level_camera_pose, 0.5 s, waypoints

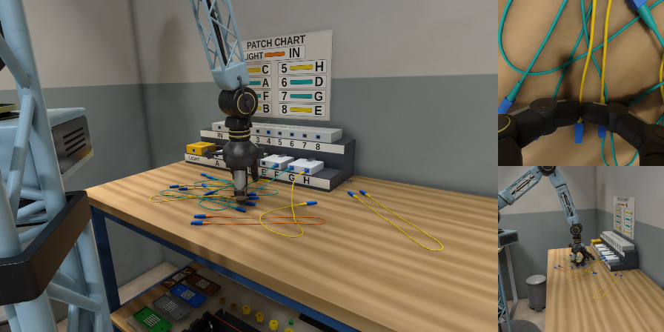R -31 340 844, 0 100 5, 8 -5 100, 0, tips 0 -12 159, 30 122 160, 0 9 161, -30 124 157. Base. Camera 347, -1 28 96, 100 4 0
R492585461500600505508495600000t500500500i500500500m500500500r500500500 B500500500

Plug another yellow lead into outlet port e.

Rt500518487i500488508m500473479r500487511
